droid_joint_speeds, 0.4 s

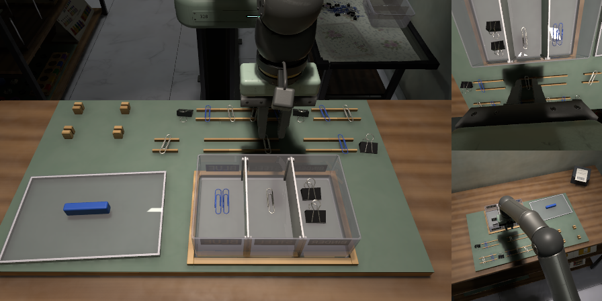R joints -10 43 2 82 -1 55 12, 630 117 104, 0 1 -100, 0 -100 -1, 21. Torso joints 518. Camera 1021 41 519, -64 0 -77, 0 100 0

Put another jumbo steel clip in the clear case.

[-0.03, -0.01, 0.00, 0.35, -0.01, -0.34, 0.04, 0.81, 0.001]
